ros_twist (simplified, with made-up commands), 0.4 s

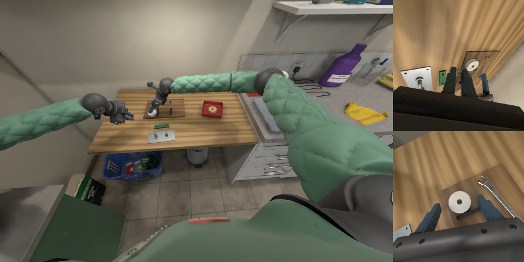R 857 107 69, 22 57 -79, 93 -36 0, 78. L 743 217 111, 43 -33 -84, 87 -11 49, 12. Base. Camera 140 -15 628, 62 -15 -77, -23 -97 0

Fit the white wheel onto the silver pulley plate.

right_twist: {linear: {x: 0.011, y: 0.034, z: -0.095}, angular: {x: 0.00, y: 0.00, z: 0.00}}
right_gripper: {position: 0.078}
left_twist: {linear: {x: 0.000, y: 0.000, z: 0.000}, angular: {x: 0.00, y: 0.00, z: 0.00}}
left_gripper: {position: 0.000}
cmd_vel: {linear: {x: 0.000, y: 0.000}, angular: {z: 0.000}}
